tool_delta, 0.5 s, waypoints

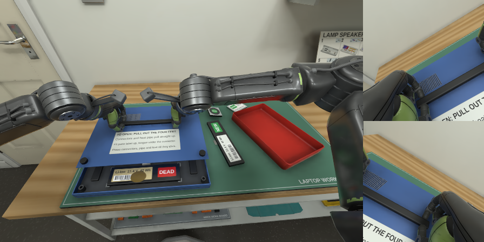R -26 357 375, -18 98 4, -7 -5 100, 4, tips 17 32 107, 18 59 109, 6 45 63, -10 42 56, -22 42 51. L -199 358 362, 16 98 6, 7 5 -100, 5, tips 18 -33 107, 18 -59 108, 7 -45 62, -10 -42 56, -22 -42 51. Base. Head -7 43. Camera 1208, 0 68 73, 100 0 0

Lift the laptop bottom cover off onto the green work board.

R493688513502501500496t501512493i502487493m500500500r500500500l500500500 L505311517499500500495t501488493i502513493m500501501r500500500l501500501 B500500500
